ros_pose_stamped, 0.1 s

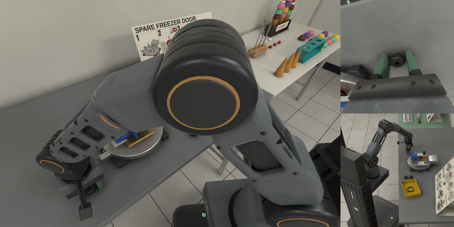R 514 -114 16, 1 0 -100, 83 56 1, 40. Base. Camera 311 108 529, -8 -70 -71, -100 9 2
pose: {position: {x: 0.5138, y: -0.1143, z: 0.0162}, orientation: {x: 0.469, y: 0.883, z: 0.003, w: 0.002}}
gripper: {position: 0.0401}
base: {forward: 0.0000, left: 0.0000, turn_left: 0.000}

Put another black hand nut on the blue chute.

pose: {position: {x: 0.5139, y: -0.1143, z: 0.0163}, orientation: {x: 0.469, y: 0.883, z: 0.003, w: 0.003}}
gripper: {position: 0.0019}
base: {forward: 0.0001, left: 0.0000, turn_left: 0.000}
